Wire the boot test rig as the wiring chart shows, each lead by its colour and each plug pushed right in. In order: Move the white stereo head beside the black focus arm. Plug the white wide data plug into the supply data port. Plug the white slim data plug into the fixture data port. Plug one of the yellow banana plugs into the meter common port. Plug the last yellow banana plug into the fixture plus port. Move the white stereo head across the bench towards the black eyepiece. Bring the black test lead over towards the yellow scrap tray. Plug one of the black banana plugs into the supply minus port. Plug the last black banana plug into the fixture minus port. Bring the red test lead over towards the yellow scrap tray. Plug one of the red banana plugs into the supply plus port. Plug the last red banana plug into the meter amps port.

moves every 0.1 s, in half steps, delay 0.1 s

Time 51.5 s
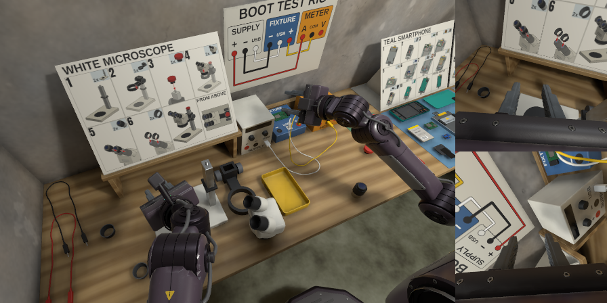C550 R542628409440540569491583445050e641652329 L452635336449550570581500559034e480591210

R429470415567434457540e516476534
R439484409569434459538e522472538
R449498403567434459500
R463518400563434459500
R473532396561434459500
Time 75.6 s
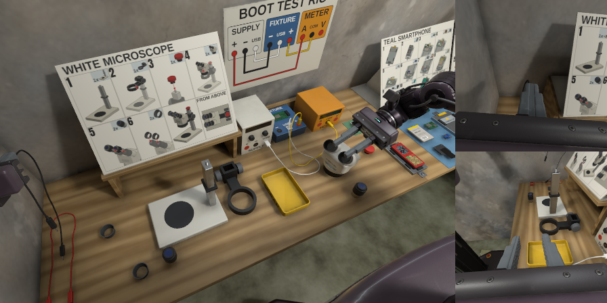C550 R573631361416541464460500592035e667589314 L385598335477538590597499525000e428589206

L568390463514546498500
L570392463516546500500
L573396461516546500500
L578412463514544500500
L584430469512542500500
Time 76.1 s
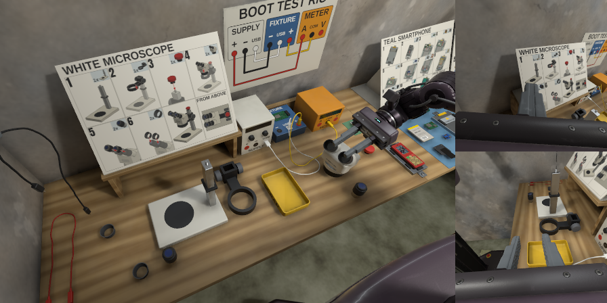C550 R573631361416541464460500592035e667589314 L404569325517525595599499483000e429591203

L590454473508540500500
L594470477502538500500
L600486479498536500500
L606494479498534500500
L606498477500534500500
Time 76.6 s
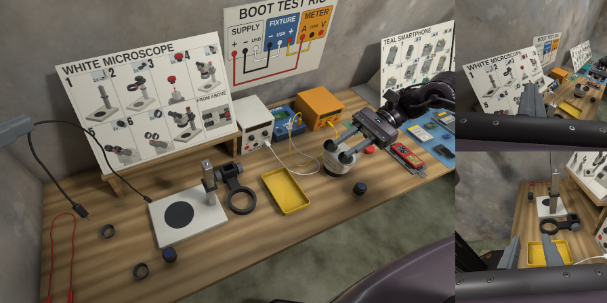C550 R573631361416541464460500592035e667589314 L429560318549522584587500450000e429590204

L606496477500534500500
L604498477500534498500e496506504
L604498479500534498500
L604498477500534498500
L602500477500534498500
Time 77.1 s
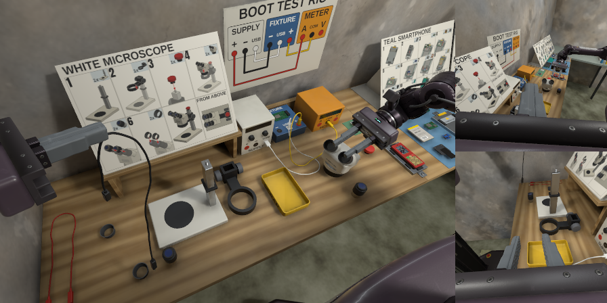C550 R573631361416541464460500592035e667590314 L458560313572522565567499426000e429591203

L594498477502532498500
L582498479502528498500
L558500485502520498500
L534498490502512500500
L516498492
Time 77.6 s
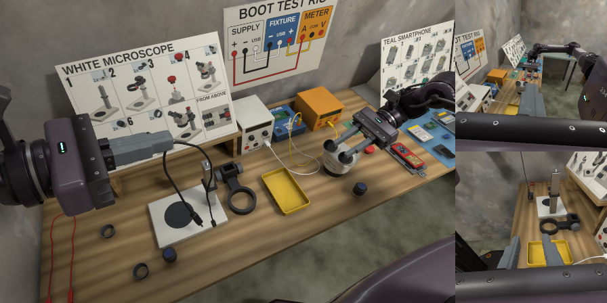C550 R573631361416541464460500592035e667590314 L478560308586521547548499412000e429591205

L504498496500502498500
L500498498
hold
hold
hold
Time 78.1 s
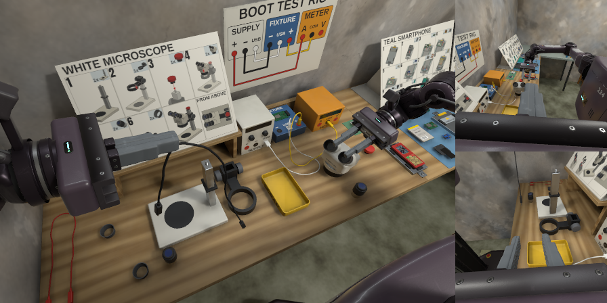C550 R573631361416541464460500592035e667590314 L480560308587520545546499411000e428590205

hold
hold
hold
hold
hold
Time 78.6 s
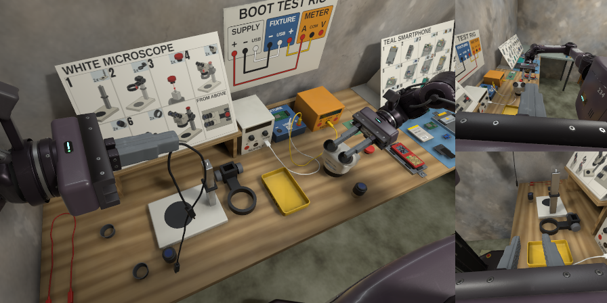C550 R573631361416541464460500592035e667590314 L480560308587520545546499411000e428590205

hold
hold
hold
hold
hold
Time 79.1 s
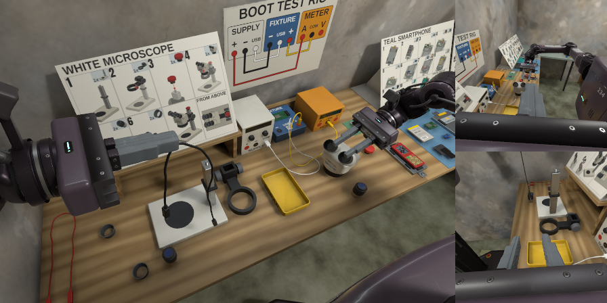C550 R573631361416541464460500592035e667590314 L480560308587520545546499411000e428590205

hold
hold
hold
hold
hold
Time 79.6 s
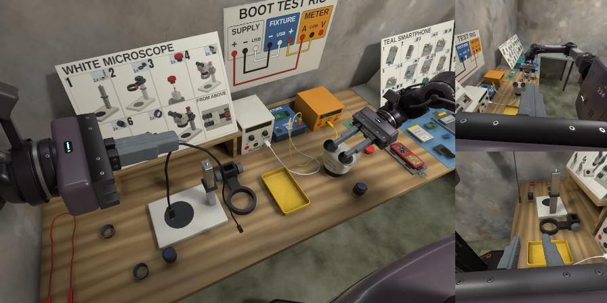C550 R573631361416541464460500592035e667590314 L480560308587520545546499411000e428590205

hold
hold
hold
hold
hold
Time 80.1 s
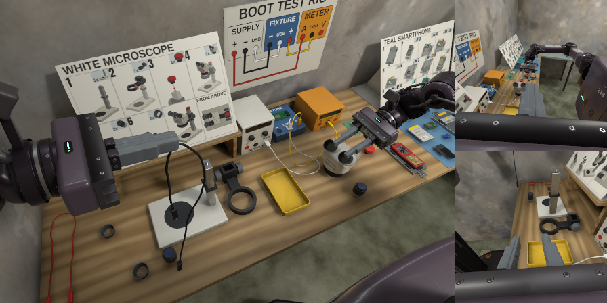C550 R573631361416541464460500592035e667590314 L480560308587520545546499411000e428590205

hold
hold
hold
hold
hold
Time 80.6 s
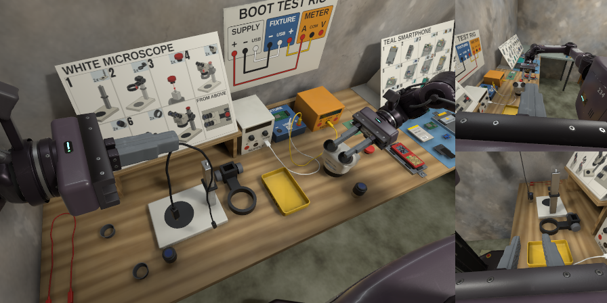C550 R573631361416541464460500592035e667590314 L480560308587520545546499411000e428590205

hold
hold
hold
hold
hold
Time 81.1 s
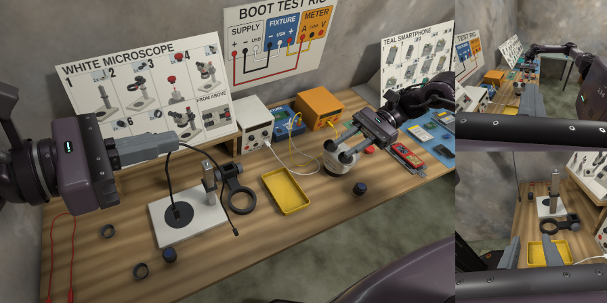C550 R573631361416541464460500592035e667590314 L480560308587520545546499411000e428590205

hold
hold
hold
hold
hold
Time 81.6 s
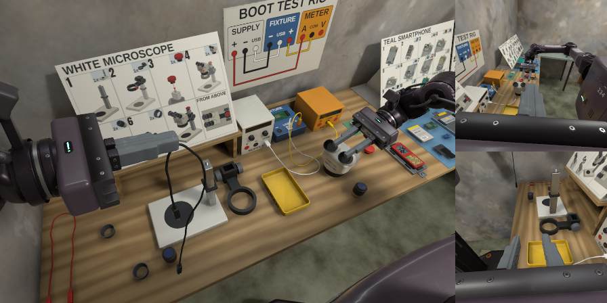C550 R573631361416541464460500592035e667590314 L480560308587520545546499411000e428590205

hold
hold
hold
hold
hold
